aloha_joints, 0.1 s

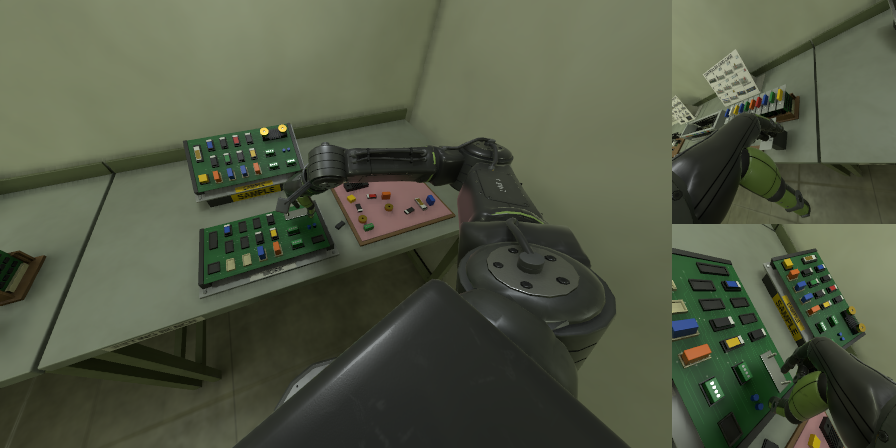R joints 68 59 -73 123 46 -76 50, 469 -222 80, 3 -13 -99, 98 21 0, 22, tips 15 21 125, 15 74 126, 7 43 74, -10 40 66, -21 39 59. L joints 66 74 -32 116 71 -98 43, 437 380 263, -1 -1 -100, -98 -20 1, 96, tips 15 12 123, 21 -106 124, 4 -106 125, -13 -107 122, -28 -104 102. Torso joints 373. Base. Head -36 51. Camera 83 -45 524, 51 -38 -77, -59 -80 0
[1.152, 1.284, -0.567, 2.021, 1.238, -1.717, 0.742, 1.00, 0.015, 0.012, 0.123, 0.021, -0.106, 0.124, 0.004, -0.106, 0.125, -0.013, -0.107, 0.122, -0.028, -0.104, 0.102, 1.179, 1.033, -1.266, 2.151, 0.807, -1.321, 0.881, 0.23, 0.015, 0.021, 0.125, 0.015, 0.074, 0.126, 0.007, 0.043, 0.074, -0.010, 0.040, 0.066, -0.021, 0.039, 0.059, 0.373, 0.000, 0.000, 0.000, -0.637, 0.884]

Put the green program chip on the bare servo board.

[1.153, 1.283, -0.568, 2.020, 1.236, -1.718, 0.741, 1.00, 0.015, 0.012, 0.123, 0.021, -0.106, 0.124, 0.004, -0.106, 0.125, -0.013, -0.107, 0.122, -0.028, -0.104, 0.102, 1.168, 1.167, -1.275, 2.177, 0.904, -1.104, 0.517, 0.25, 0.015, 0.020, 0.125, 0.015, 0.074, 0.126, 0.007, 0.043, 0.074, -0.010, 0.040, 0.066, -0.021, 0.039, 0.059, 0.373, 0.000, 0.000, 0.000, -0.636, 0.884]
